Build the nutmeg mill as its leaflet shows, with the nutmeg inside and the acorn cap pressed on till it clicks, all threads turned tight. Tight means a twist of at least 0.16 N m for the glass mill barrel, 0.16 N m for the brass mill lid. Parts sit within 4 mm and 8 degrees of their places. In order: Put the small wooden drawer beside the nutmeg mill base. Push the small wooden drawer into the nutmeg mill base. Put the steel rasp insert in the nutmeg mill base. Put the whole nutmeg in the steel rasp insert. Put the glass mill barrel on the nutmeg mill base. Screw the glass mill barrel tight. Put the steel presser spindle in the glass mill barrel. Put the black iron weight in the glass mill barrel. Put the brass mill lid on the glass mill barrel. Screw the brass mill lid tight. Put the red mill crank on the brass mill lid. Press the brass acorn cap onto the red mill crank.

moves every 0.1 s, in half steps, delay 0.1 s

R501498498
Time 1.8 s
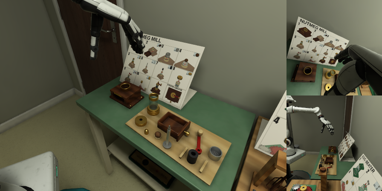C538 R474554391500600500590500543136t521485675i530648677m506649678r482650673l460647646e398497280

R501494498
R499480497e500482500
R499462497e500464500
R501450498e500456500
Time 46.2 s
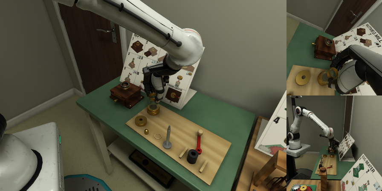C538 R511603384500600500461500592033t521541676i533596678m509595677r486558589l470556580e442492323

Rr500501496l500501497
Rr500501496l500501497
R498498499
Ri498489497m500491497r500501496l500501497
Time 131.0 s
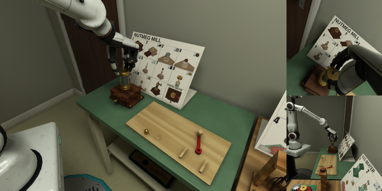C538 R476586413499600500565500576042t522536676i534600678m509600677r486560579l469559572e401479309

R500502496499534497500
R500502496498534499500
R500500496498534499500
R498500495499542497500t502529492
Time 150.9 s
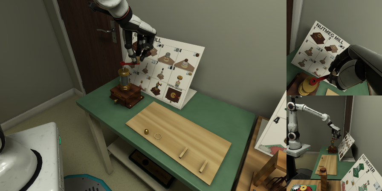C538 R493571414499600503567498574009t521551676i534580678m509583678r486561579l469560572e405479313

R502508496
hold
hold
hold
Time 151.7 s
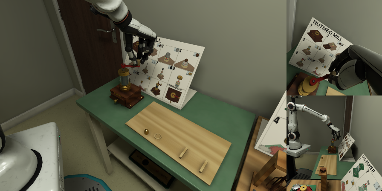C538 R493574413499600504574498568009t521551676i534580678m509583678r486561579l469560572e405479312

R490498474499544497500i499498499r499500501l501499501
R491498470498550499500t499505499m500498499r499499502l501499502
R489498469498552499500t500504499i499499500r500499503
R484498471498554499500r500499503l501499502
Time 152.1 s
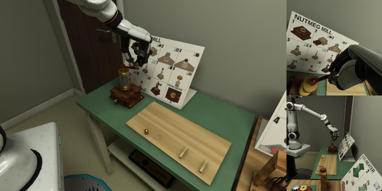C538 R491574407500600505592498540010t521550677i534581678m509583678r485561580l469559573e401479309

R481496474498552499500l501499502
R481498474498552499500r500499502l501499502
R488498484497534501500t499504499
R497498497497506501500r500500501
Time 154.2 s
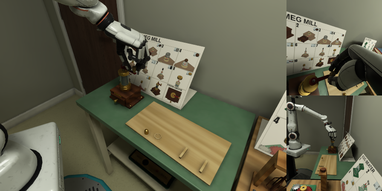C538 R489576403502600503600498510017t520547677i533584679m509587678r486559585l469557577e401479309

Rr500501504l501498504
Rm500500499r500500503l501498504
Rr500500503l500500503
Rm500499500
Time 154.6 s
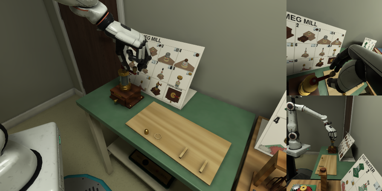C538 R489576403502600503600498510030t521541677i533592679m509593678r486559589l470555582e401479309

Rr500499502l501500502
Rl501500501
Rr500499502
Rr500499502
hold
R499488497
R499468497
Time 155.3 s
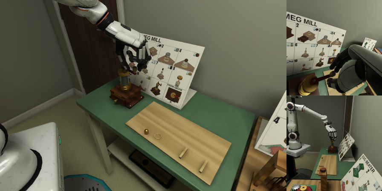C538 R489576402502600503600498510030t521541677i533592679m509592678r486557594l470555585e401479309

R506458485500494500500
R521464461499484502500
R530494437499476502500
R530530417500468500500
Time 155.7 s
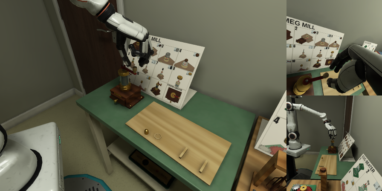C538 R492568397501600503598498518030t521541677i533592679m509592678r486557594l470555585e399479305

R524550416500466500500
R516550428500470500500
R513544440498474499500
R511542446498476499500
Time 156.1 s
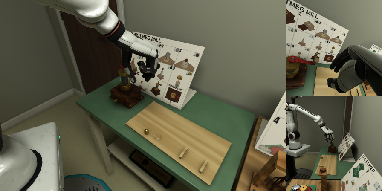C538 R496579381500600503591499541030t521541677i533592679m509592678r486557594l470555585e392480301

R510540452498478499500
R509538456498478499500
R509538460500478500500
R509538460500480500500
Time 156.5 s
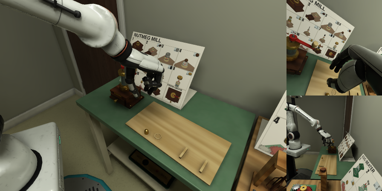C538 R498587371500600501582499557030t521541677i533592679m509592678r486557594l470555585e391480302

R507540459498480499500
R505544459498478499500
R507544459500478500500
R506552457500478500500
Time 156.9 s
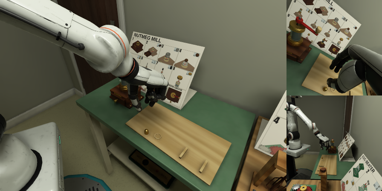C538 R500597362500600501572500569030t521541677i533592679m509592678r486557594l470555585e395479305

R505562454498476499500
R502560461498478499500
R500550474498484499500
R499532487499490497500
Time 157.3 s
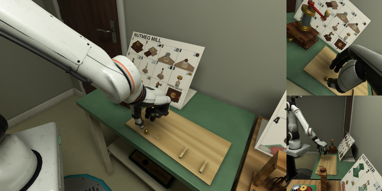C538 R501609354499600500560500580030t521541677i533592679m509592678r486557594l470555585e406479308

R498512495
hold
R498498499
hold
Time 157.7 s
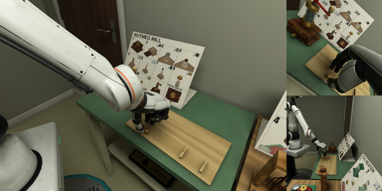C538 R501612352500600500557500582030t521541677i533592679m509592678r486557594l470555585e409480309

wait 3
R499500502
hold
hold
R499502497
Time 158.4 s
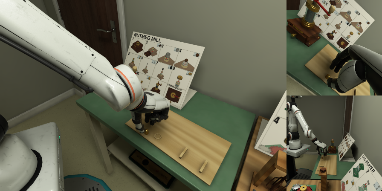C538 R501612353500600500557500582030t521541677i533592679m509592678r486557594l470555585e409480309

R501516498
R501532498
R501540498
R501536498
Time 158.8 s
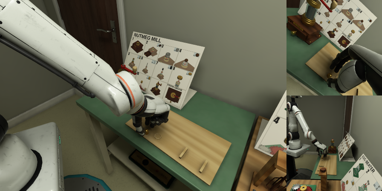C538 R501617353500600500557500582030t521541677i533592679m509592678r486557594l470555585e413480309

R500520500500500500500
hold
hold
Rt500507500i500494500m500495500
hold
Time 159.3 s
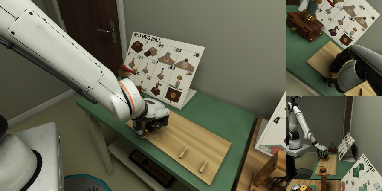C538 R501621353500600500557500582030t521541677i533592678m509592678r486557594l470555585e417481310

Rt500507500i500494500m500494500
Rt500506500i500493500m500494500
Rt500506500i500493500m500495500
R497502497t500506499i500493499m500494499
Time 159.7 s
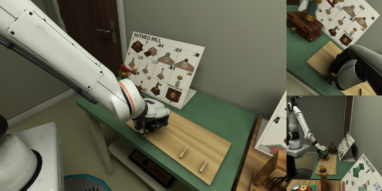C538 R501621353500600500557500582016t522548677i534586679m509585678r486557594l470555585e417481310

Rt500508499i500495499m500494500
Rt500502499i500498499m500495500
Rt500505498i499496499m500500499r500500499
Rt500509497i499494498m500499498r500500496l500501497
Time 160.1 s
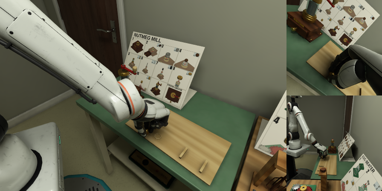C538 R501621352500600500557500582009t522551678i534582679m509580679r486557594l470555585e417481310

Rl501500496
Rr500500496l501501496
Rt501508498r500500496l501501496
hold
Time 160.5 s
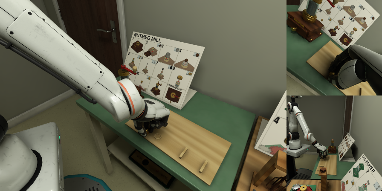C538 R501621353500600500557500582008t521551677i534581679m509581678r486557590l470556581e417481310

Rm500497499r500501496l500501497
R495492498500498500500r500501496l500501497
R488472497500496500500
R477448503500492500500r499501497l500501497
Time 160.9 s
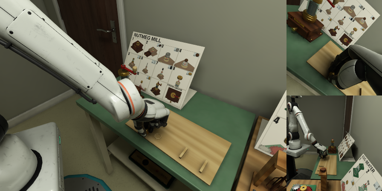C538 R501620352500600500557500582008t521552677i535581679m509581678r486558585l470557577e416481310

R460430515500484500500
R451422531499478502500
R450414548499474502500r500502499
R456414560499470502500
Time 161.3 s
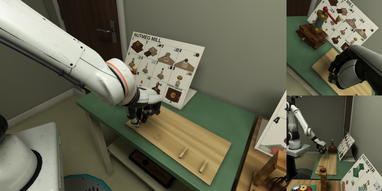C538 R493607356501600500547500588008t521552677i535581679m509581678r486559582l469558574e401479307

R459416569501468503500
R463420575500466504500
R465422581500464504500
R469426585501466503500
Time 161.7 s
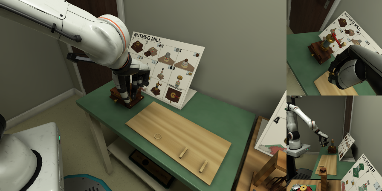C538 R484588371501600499525500597008t521552677i535581679m509581678r486560582l469558574e393479304

R470430587501468503500
R472432593503468503500
R478440595503468503500
R483452598503470503500
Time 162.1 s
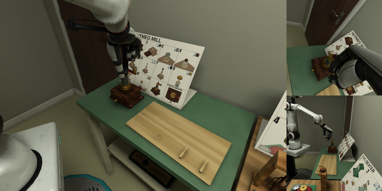C538 R478573390501600499500501600008t521552677i535581679m509581678r486560582l469558574e398479306

R489472596503476503500t502508498
R496494575504482502500
R505516548504486502500
R507522523504492502500
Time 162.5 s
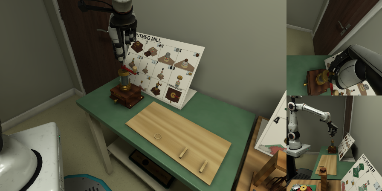C538 R475567410500600498481502598008t521552677i535581679m509581678r486560582l469558574e409480315

R506512507
R501500498503500499500
R499498497
hold
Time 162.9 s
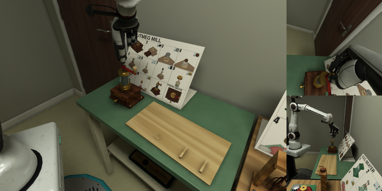C538 R476570413500600499477501597008t522552677i535581679m509581678r486560582l469558574e413481318

R499502497
R501510498
R501514498
R501514498
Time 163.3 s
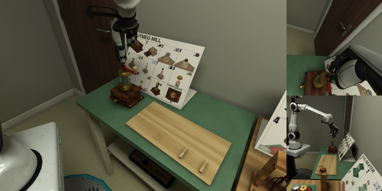C538 R477571413500600500477500597008t522552677i535581679m509581678r486560582l469558574e413481318

R501510498
R499508497
R499506497
hold
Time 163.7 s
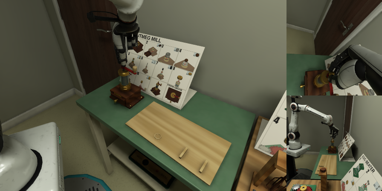C538 R477574414500600500477500597008t522552677i535581679m509581678r486560582l469558574e413481318

hold
hold
hold
R499504497t503512496i498492497m500495497
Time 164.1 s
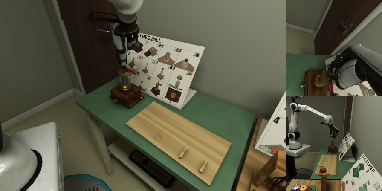C538 R477575414500600500477500597008t522552677i535581679m509581678r486560582l469558574e414481319

R499508497t504518494i497490496m499492496
R499512497t504519494i497489496r499501499
R499516497r499501498l500501499
hold
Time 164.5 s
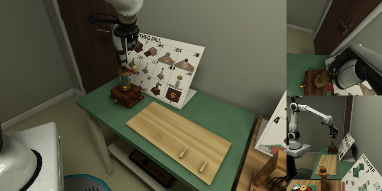C538 R477576414500600500477500597006t522552677i534581678m508579677r486561581l469558574e414481319

hold
hold
R501506498
R501498498
R499492497
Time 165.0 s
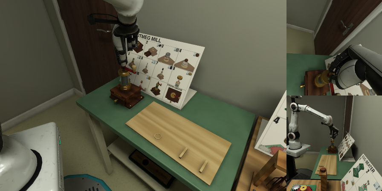C538 R477575414500600500477500597006t522552677i534581678m508579677r485561580l469559573e414481319

R499488497
R499488497
hold
hold
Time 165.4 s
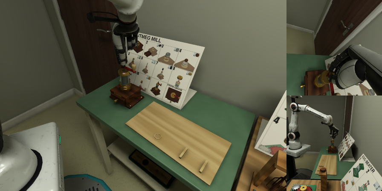C538 R477574413500600500477500597006t522553677i534581678m508579677r485561580l469559573e413481318

hold
R497494501
R494496504t502518494m500494497r500501499l500500499
R493500501
R496504500
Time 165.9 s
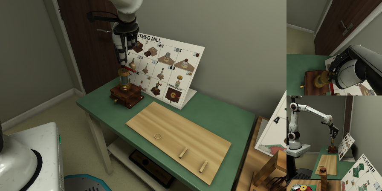C538 R476574414500600500477500597006t522552677i534581678m508579677r485561580l469560573e413481318

hold
hold
hold
Rt501509497i499495498m500498499
Rt501500500i500499500m500499500
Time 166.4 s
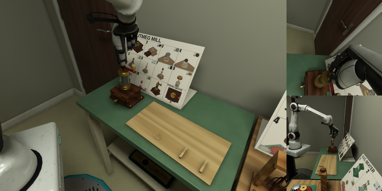C538 R476575414500600500477500597006t522552677i534581678m508579677r485562579l468559572e413481318

Rt500499500i500501500m500501500
R496498498t500499500i500502500m500502500
Rt500499500i500503500m500503500
Rt500499499i500503500m500503500
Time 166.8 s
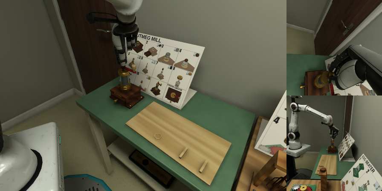C538 R476575414500600500477500597011t521549677i534582678m508580677r485562579l468559572e413481318

Rt500493499i500508500m500510500r500497504l501498504
Rt500493499m500508501r500498504
Rt500495500m501506501r500497509l501497508
Rt500499500r500499506l501499505
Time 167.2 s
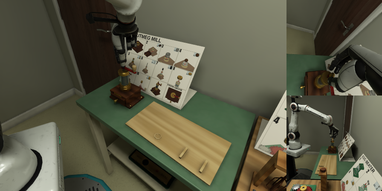C538 R476575414500600500477500597024t521543676i534589678m508588677r486559583l469558575e413481318

R499488497
R499468497t500501500r500500503l501500502
R499446497r500500503l501500502
R501432498r500500503l500500502
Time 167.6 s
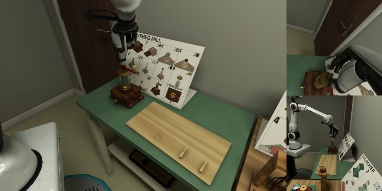C538 R476572414500600500477500597027t521542676i534591678m509590678r486558589l469556580e412481318

R501432498m500501500r500500503l500500503
R499442497r500499502
R499462497r500499502
Rl501499501
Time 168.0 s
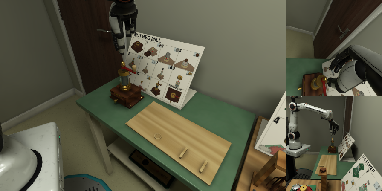C538 R476558414500600500477500597027t521543677i534591678m509590678r486558593l469556584e410480316

R501498498
hold
R499498497
hold
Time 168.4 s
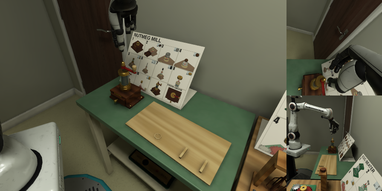C538 R476556414500600500477500597027t521542677i534591678m509590678r486557594l470555585e410480316

hold
R499498497
hold
R500498496
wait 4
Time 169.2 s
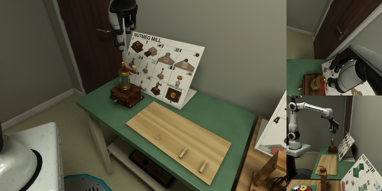C538 R476556414500600500477500597027t521543677i534591678m509590678r486557594l470555585e410480316

hold
hold
hold
hold
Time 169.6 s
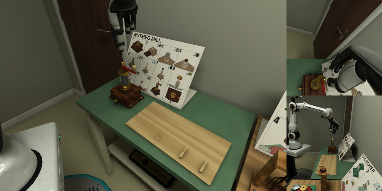C538 R476556414500600500477500597027t521543677i534591678m509590678r486557594l470555585e410480316

done
